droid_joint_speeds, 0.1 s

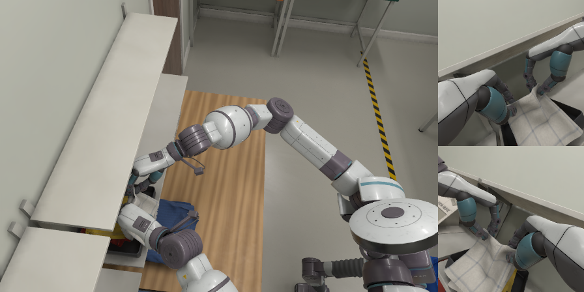R joints 139 38 -79 85 73 -46 34, 951 -62 1240, 43 34 -84, 79 32 53, 0, tips 22 51 151, 30 72 154, 6 72 153. L joints 146 36 -88 86 67 -45 49, 951 38 1242, 46 -29 -84, -82 24 -53, 0, tips 24 -52 151, 30 -72 154, 5 -71 153. Torso joints 292. Base. Camera 701 420 2194, 0 -59 -81, -99 -9 7

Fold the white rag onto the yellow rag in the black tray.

[-0.09, -0.12, 0.03, -0.28, 0.08, 0.09, -0.23, 1.00, 0.000, 0.000, 0.000, 0.000, 0.000, 0.000, 0.000, 0.000, 0.000, -0.11, -0.13, 0.02, -0.28, 0.04, 0.11, -0.18, 1.00, 0.000, 0.000, 0.000, 0.000, 0.000, 0.000, 0.000, 0.000, 0.000, 0.000, 0.000, 0.000, 0.00]
